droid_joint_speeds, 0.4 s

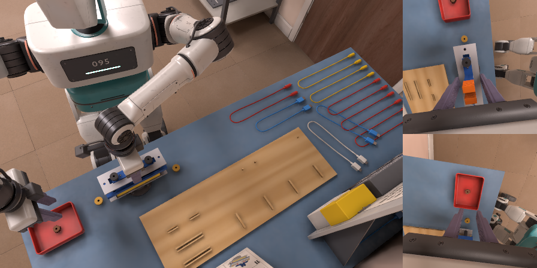R joints 128 42 -119 88 -55 84 -62, 485 -218 122, -3 15 -99, -98 -19 0, 36. L joints 127 8 -112 83 -51 82 -14, 441 3 124, 0 1 -100, -98 -19 0, 57. Torso joints 209. Base. Camera 759 33 923, -40 22 -89, 34 94 8

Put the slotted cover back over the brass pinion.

[0.00, 0.00, 0.00, 0.00, 0.00, 0.00, 0.00, 0.72, -0.02, 0.00, -0.01, 0.01, -0.02, -0.03, 0.01, 0.64, 0.000, 0.000, 0.000, 0.000]
